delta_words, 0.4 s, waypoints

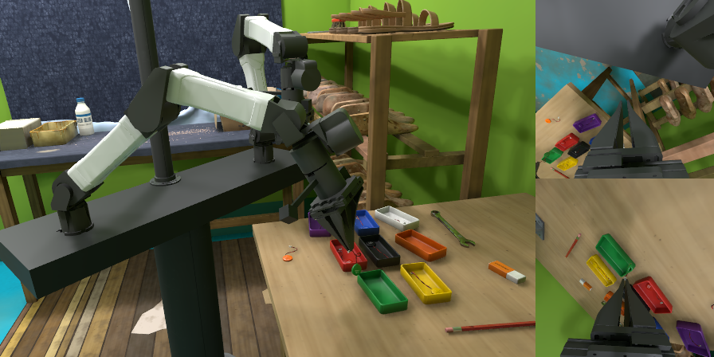R 125 367 653, 50 86 -12, -65 46 60, 3. L 16 285 1102, 0 100 0, 40 0 91, 8. Camera 449, -2 34 94, 100 5 0

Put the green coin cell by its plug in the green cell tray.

R right 32 near 63 tipnear 6 ccw 2 tipright 5 close 3 L right 0 tipaway 0
